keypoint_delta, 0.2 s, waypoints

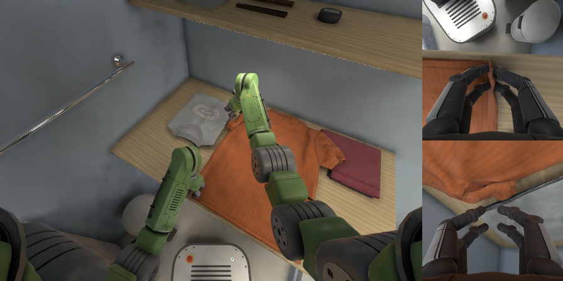R 122 634 633, -3 92 40, -87 18 -46, 20, tips 18 -19 144, 18 16 144, -18 16 144, -18 -16 144. L -75 724 264, 0 100 -1, -87 1 49, 0, tips 18 4 147, 18 -12 148, -18 -9 148, -18 7 148. Base. Head 0 54. Camera 747, 0 81 58, 100 0 0

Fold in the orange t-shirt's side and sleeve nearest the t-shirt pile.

R495507494527499497493497511t500495501i500509502m500509502r500491502 L499500501497500502505500497t500466473i500551459m500551457r500451457 B500500500
